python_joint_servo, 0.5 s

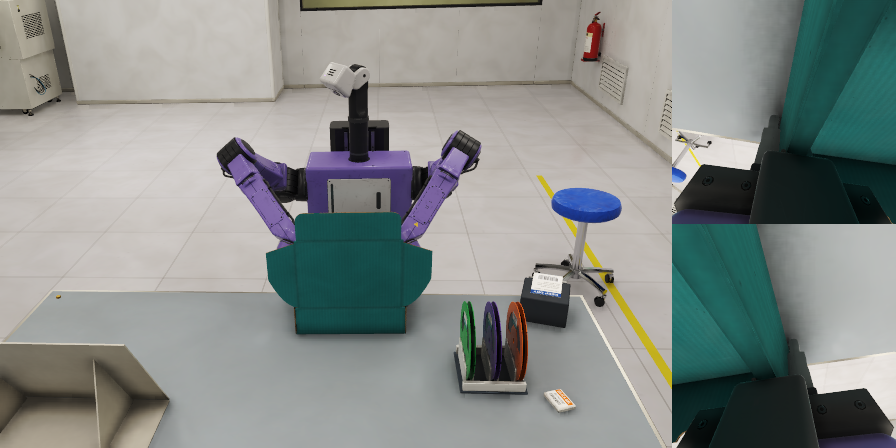R joints 133 23 34 98 -11 -84 61, 452 -161 824, -31 0 -95, 0 -100 0, 14. L joints 134 11 31 94 -3 -80 57, 462 119 822, -29 1 -96, -1 -100 -1, 14. Torso joints 602. Base. Camera 1929 36 1744, -90 -6 -42, -5 100 -3
right.servo_j([2.325, 0.395, 0.595, 1.717, -0.198, -1.465, 1.068])
right.gripper.move(0.014)
left.servo_j([2.343, 0.193, 0.543, 1.640, -0.052, -1.393, 0.991])
left.gripper.move(0.014)
torso.move(0.602)
base.move(0.000, 0.000, 0.000)

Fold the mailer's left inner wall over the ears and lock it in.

right.servo_j([2.334, 0.425, 0.572, 1.716, -0.189, -1.501, 1.037])
right.gripper.move(0.012)
left.servo_j([2.319, 0.153, 0.564, 1.590, 0.016, -1.444, 1.026])
left.gripper.move(0.011)
base.move(0.000, 0.000, 0.001)
